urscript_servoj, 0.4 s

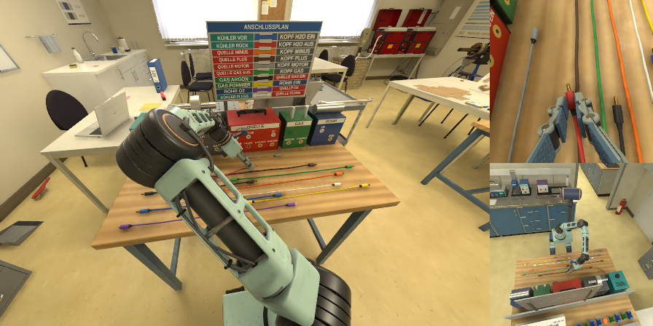R joints -54 49 -56 90 6 61 82, 557 16 43, 4 -55 -83, -97 -22 9, 14. Torso joints 252. Base. Head -9 41. Camera 3 122 546, 74 -11 -66, -15 -99 0
servoj([-0.9478, 0.8539, -0.9776, 1.5646, 0.1000, 1.0635, 1.4293])
rq_move(230)
set_torso([0.252])
set_base([0.000, 0.000, 0.0000])
set_head([-0.1508, 0.7201])

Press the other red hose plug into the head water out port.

servoj([-1.0567, 0.7332, -1.0042, 1.6050, 0.0095, 1.0262, 1.3386])
rq_move(255)
set_base([0.000, 0.000, -0.0001])
set_head([-0.1484, 0.7201])
